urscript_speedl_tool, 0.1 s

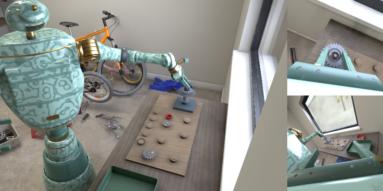R -482 568 604, 93 7 36, 34 19 -92, 110. L 272 742 1234, 65 76 -7, -12 2 -99, 43. Base. Camera 919, 0 56 83, 100 0 0

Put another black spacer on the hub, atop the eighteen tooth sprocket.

speedl(in_tool([0.000, 0.000, 0.000, 0.00, 0.00, 0.00]), a=5) # right
rq_move(0) # right
speedl(in_tool([-0.013, -0.003, 0.014, 0.00, 0.00, 0.00]), a=5) # left
rq_move(185) # left
set_base([0.000, 0.000, 0.00])
